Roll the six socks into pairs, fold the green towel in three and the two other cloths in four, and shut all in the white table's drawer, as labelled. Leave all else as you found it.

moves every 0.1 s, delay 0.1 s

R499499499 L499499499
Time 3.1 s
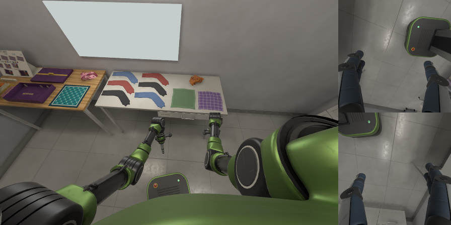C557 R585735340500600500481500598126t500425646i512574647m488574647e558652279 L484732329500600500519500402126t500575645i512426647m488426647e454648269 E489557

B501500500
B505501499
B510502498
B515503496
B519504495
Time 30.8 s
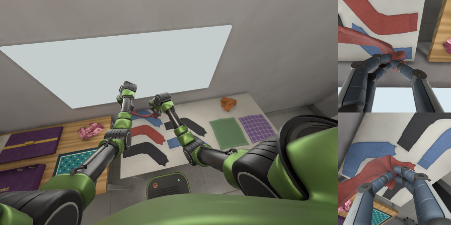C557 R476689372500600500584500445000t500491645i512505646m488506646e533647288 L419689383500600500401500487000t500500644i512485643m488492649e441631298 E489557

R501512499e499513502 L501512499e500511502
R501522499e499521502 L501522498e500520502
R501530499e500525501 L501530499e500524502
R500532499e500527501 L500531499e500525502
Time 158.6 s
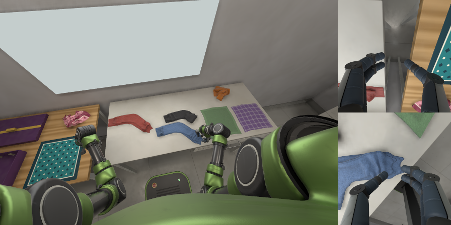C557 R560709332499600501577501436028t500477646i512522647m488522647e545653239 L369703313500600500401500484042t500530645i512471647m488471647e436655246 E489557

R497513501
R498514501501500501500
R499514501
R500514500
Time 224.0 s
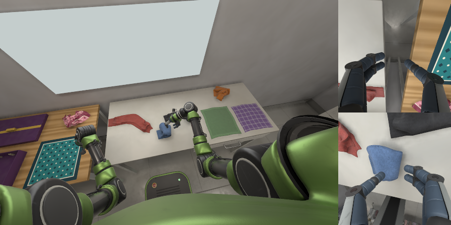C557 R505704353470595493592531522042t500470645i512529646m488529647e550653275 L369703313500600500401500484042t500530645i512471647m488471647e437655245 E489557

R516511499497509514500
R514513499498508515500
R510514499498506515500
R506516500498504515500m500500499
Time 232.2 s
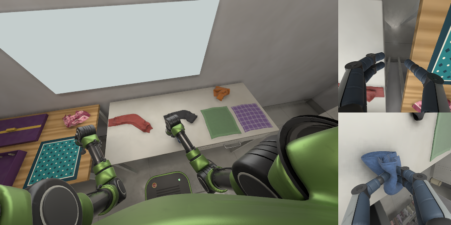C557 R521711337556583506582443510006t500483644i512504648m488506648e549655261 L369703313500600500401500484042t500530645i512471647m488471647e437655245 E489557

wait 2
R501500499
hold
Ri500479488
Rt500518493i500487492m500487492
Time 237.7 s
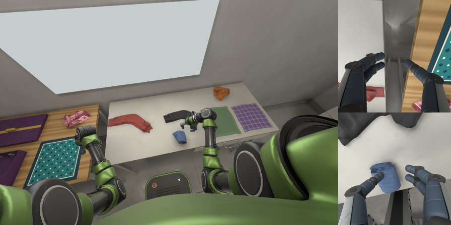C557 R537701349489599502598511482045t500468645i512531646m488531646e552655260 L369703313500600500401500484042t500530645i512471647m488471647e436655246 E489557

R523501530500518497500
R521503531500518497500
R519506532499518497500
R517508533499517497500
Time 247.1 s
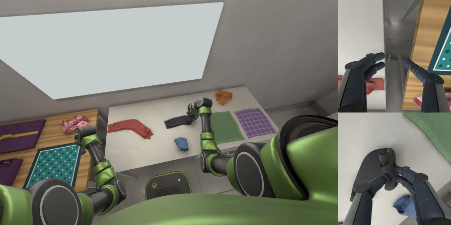C557 R547703371510599492578487438000t500488645i512505647m488506647e553653278 L369703313500600500401500484042t500530645i512471647m488471647e437655245 E489557

hold
hold
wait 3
R500502500499499499500
R498505501498498497500
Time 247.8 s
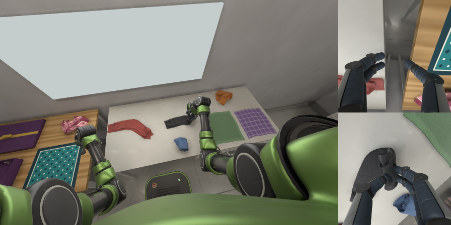C557 R546703372512599490577485439000t500488645i512505647m488506647e552652280 L369703313500600500401500484042t500530645i512471647m488471647e437655245 E489557

R496508502496497495500
R495510502495495493500
R493510503494494491500
R492509503494493490500
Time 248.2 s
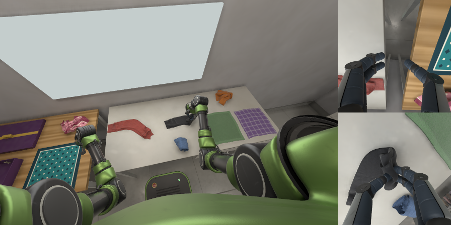C557 R545706372518597487579477442000t500489645i512505647m488506647e551651284 L369703313500600500401500484042t500530645i512471647m488471647e437655245 E489557

R490507504493492489500
R489506504493490489500
R488505504493489489500
R487505504494489489500
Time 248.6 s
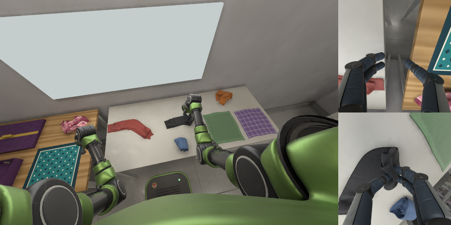C557 R543708374530594482580465451000t500489645i512505647m488506647e549649289 L369703313500600500401500484042t500530645i512471647m488471647e437655245 E489557

R487505504495489490500
R488506503496489490500
R488506502496489491500
R489507501497489492500
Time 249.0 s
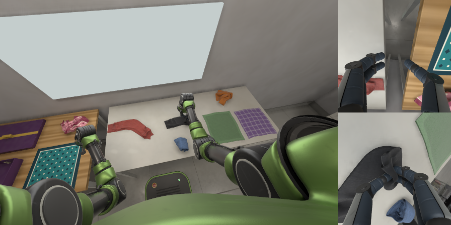C557 R538710375545587481580451465000t500489645i512505647m488506647e544646295 L369703313500600500401500484042t500530645i512471647m488471647e437655245 E489557

R489508501498490493500t500524487
R490508500498490494500
R492506501499492496500
R494505500499494497500
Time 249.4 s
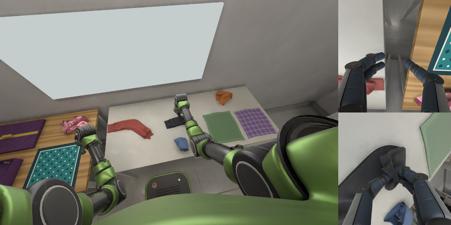C557 R535713376553583483579444475000t500489645i512505647m488506647e541645297 L369703313500600500401500484042t500530645i512471647m488471647e437655245 E489557

hold
hold
hold
hold
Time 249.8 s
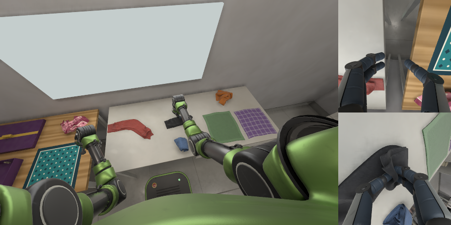C557 R534714376557581486579442480000t500489645i512505647m488506647e540644298 L369703313500600500401500484042t500530645i512471647m488471647e437655245 E489557

Rt500522489i500483491m500482491
Rt500510495i500495496m500494496
Rt500496500i500508499m500508499
Rt500491501i500513500m500513500
Rt500490501i500513500m500513499
Rt500492501m500509500
Rt500497500i500503500m500503500
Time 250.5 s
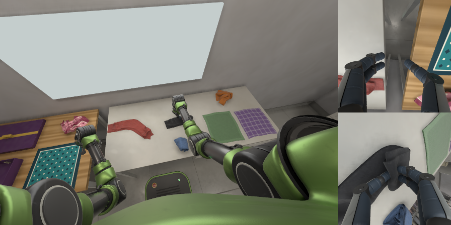C557 R534714376556581486579442480017t500482645i512516646m488516647e540644298 L369703313500600500401500484042t500530645i512471647m488471647e437655245 E489557

hold
Rt500501500
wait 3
R499499500501500503500t500491500i500509500m500509500
R497500500502500507500t500489500i500511500m500511500
R495500500503500511500t500490500
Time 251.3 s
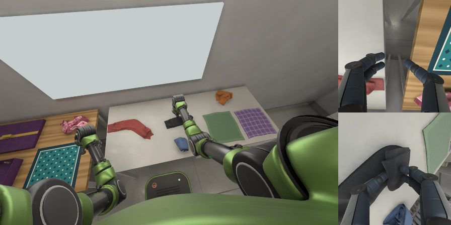C557 R533714376556582486579442480025t500478645i512520646m488521647e540645298 L369703313500600500401500484042t500530645i512471647m488471647e437655245 E489557

R494501500503500513500
R495500501504500515500
R495499501504500516500
R496497500504500515500
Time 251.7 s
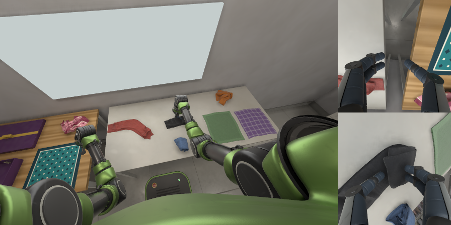C557 R531714377542590489587456478044t500469645i512530646m488530647e543647294 L369703313500600500401500484042t500530645i512471647m488471647e437655245 E489557

R497494500504500513500
R499491500503500511500
R500489499502500509500
R501487499502500508500
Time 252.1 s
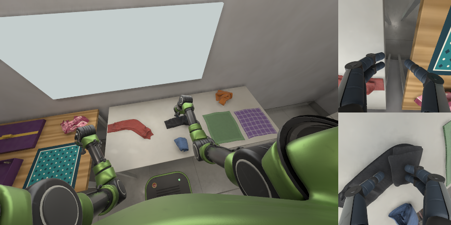C557 R529713377529596493593471476045t500468645i512530646m488530647e546648291 L369703313500600500401500484042t500530645i512471647m488471647e437655245 E489557

R502486499502500508500
R504486498502500509500
R505487498502500509500
R506487498502500509500
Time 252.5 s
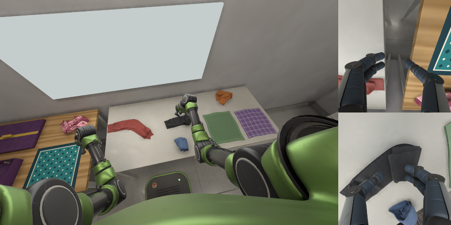C557 R530708377519598495595480476045t500468645i512530646m488530647e548649289 L369703313500600500401500484042t500530645i512471647m488471647e437655245 E489557

R507488498502500509500
R509490497502500510500
R511493496503500511500
R512495496503500511500
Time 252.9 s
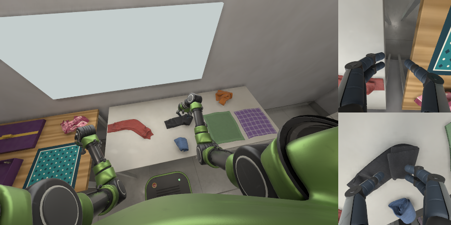C557 R531705377510599497596490475045t500468645i512530646m488530647e550650287 L369703313500600500401500484042t500530645i512471647m488471647e437655245 E489557

R513497496503500511500
R514498496502500510500
R514498496502500509500
R513498496502500507500
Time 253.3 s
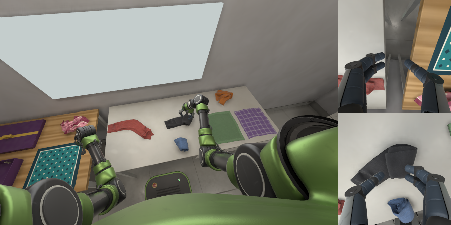C557 R535704376498600501597503475045t500468645i512530646m488530647e552651284 L369703313500600500401500484042t500530645i512471647m488471647e437655245 E489557

R513499496502500506500
R513500496502500506500
R513500496501500505500
R511500496501500504500
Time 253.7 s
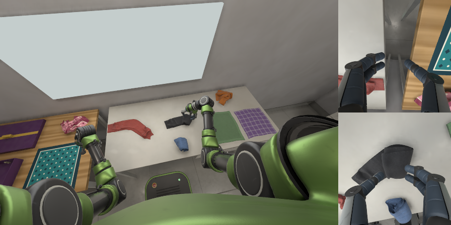C557 R539704375490599503596511476045t500468645i512530646m488530647e554652282 L369703313500600500401500484042t500530645i512471647m488471647e437655245 E489557

R508499497
hold
R502499499
hold
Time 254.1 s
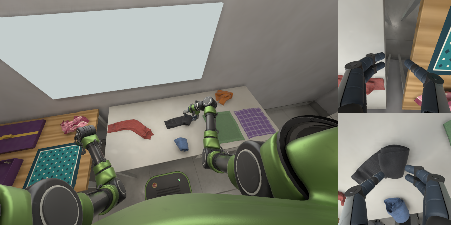C557 R542704374486599504596514476045t500468645i512530646m488530647e555652282 L369703313500600500401500484042t500530645i512471647m488471647e436655245 E489557

hold
R504500498500501502500t500505500i500495500m500495500
R507500497501502505500
R512501495502503507500t500505500m500495500
R515502494503504509500t500506498i500496499m500495499
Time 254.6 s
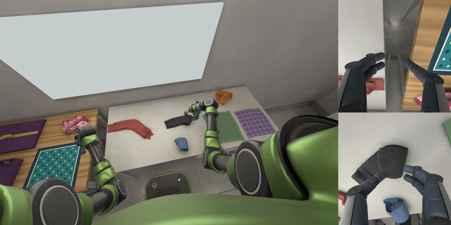C557 R544704373482598505595518474036t500473645i512526646m488526647e556652281 L369703313500600500401500484042t500530645i512471647m488471647e437655245 E489557

R516503493503505510500t500501500i500500501m500499500
R517505493503506511500i500499500
R516506493504506512500
R516507494505506512500
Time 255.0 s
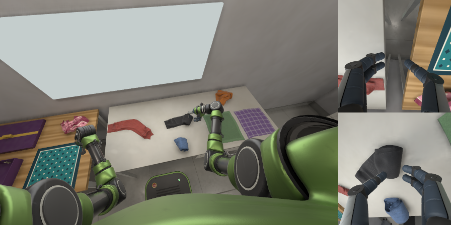C557 R548705372472596509591529470033t500474645i512525647m488524646e557652278 L369703313500600500401500484042t500530645i512471647m488471647e436655245 E489557

R515509494505505513500
R514510495505505514500
R510513495505504514500
R507515497506503514500
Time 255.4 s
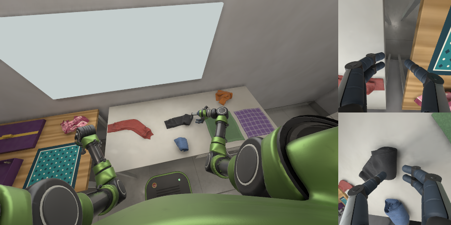C557 R553708370459590516583544467033t500474645i512525646m488525646e559653276 L369703313500600500401500484042t500530645i512471647m488471647e436655245 E489557

R502516498505501512500
R498516500505501510500
R494514502503500508500
R491511503502500505500
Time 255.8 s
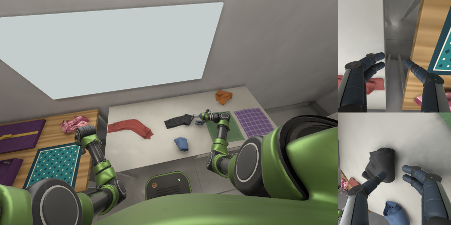C557 R553713370447582522576557468033t500474645i512525646m488525646e561653277 L369703313500600500401500484042t500530645i512471647m488471647e436655245 E489557

R489507504501500503500
R486504504
R485502505
R484500506
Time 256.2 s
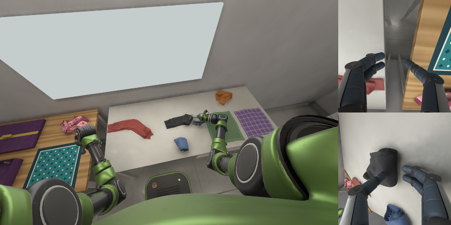C557 R549716372444580523573560469033t500474645i512525646m488525646e562652279 L369703313500600500401500484042t500530645i512471647m488471647e436655245 E489557

R484500506
R485499506
R487499504
R491499503
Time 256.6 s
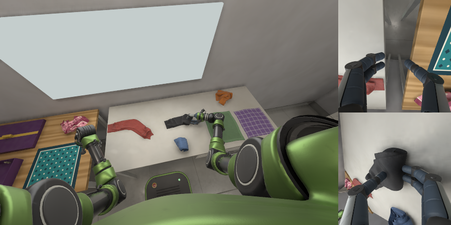C557 R544716374444580523574560469033t500474645i512525646m488525646e560652280 L369703313500600500401500484042t500530645i512471647m488471647e436655245 E489557

hold
hold
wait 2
R499499500t500505500i500496500m500495500
R497500500
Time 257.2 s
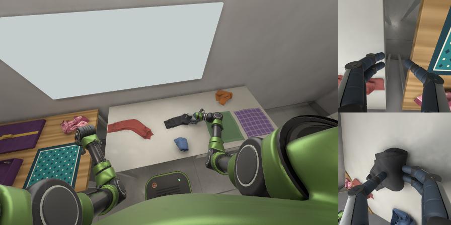C557 R542716375444580523574560469032t500475645i512524646m488524646e560652280 L369703313500600500401500484042t500530645i512471647m488471647e436655245 E489557

Rt500505500i500496500
R498501500t500505500i500496500m500495500
R500502500t500505500i500496500m500495500
R500503500t500505500i500496500m500495500
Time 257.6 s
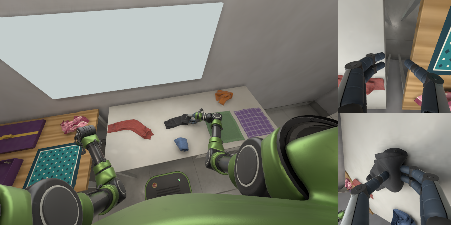C557 R542716375444580523574560469022t500480646i512520646m488519647e560652280 L369703313500600500401500484042t500530645i512471647m488471647e436655245 E489557

R500504499t500505500i500496500m500495500
R500504499t500505500i500495500m500495500
Rt500506500m500495500
Rt500506500i500495500m500495500
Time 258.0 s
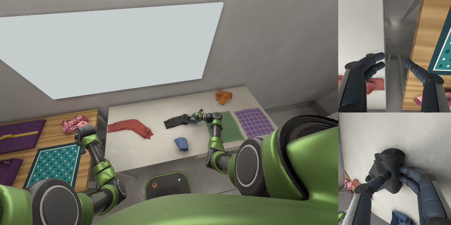C557 R542718375444580523573560469012t500485646i512515647m488514647e560652281 L369703313500600500401500484042t500530645i512471647m488471647e436655245 E489557

Rt500507499i500495500m500494500
Rt500505499i500495500m500494499
Rt500502499i500494500m500493499
Ri500493499m500492499
R500500499i500493499
Ri500492499m500492499
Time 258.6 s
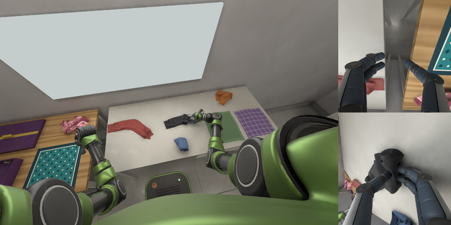C557 R542718375444580523573560469008t500485647i512511648m488509648e560652281 L369703313500600500401500484042t500530645i512471647m488471647e436655245 E489557

Rm500491498
Ri500492498
Rt500507498i500495498m500494498
Rt500517493i500488494m500488494
Rt500526487i500481490m500481490
Rt500530483i500478488m500477487
R500498499500499499500
R500496497499498497500t500529485
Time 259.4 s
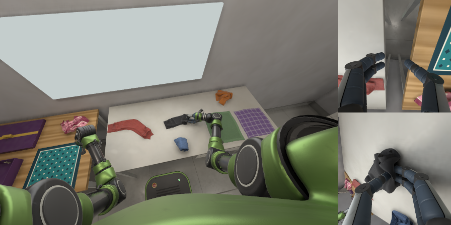C557 R542718375444580523574560469003t500485646i512506647m488506648e560652281 L369703313500600500401500484042t500530645i512471647m488471647e436655245 E489557

R500492495498495495500
R499488493497493492500
R497484492497491490500
R495483493497490488500
